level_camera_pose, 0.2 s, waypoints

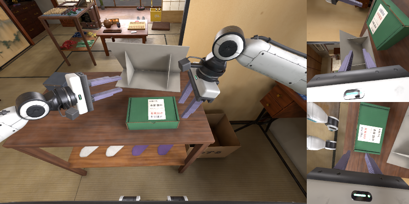R 118 380 289, -21 98 3, -3 -3 100, 60. L -144 332 374, 69 29 67, -7 94 -34, 40. Base. Head 0 50. Camera 1277, 0 77 64, 100 0 0
R529595322479598503497497600060 L464583343569529567493594466040 B500500500 E500500

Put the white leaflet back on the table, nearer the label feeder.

R542592318479598502497497600060 L469578354566537566492590458040 E499500
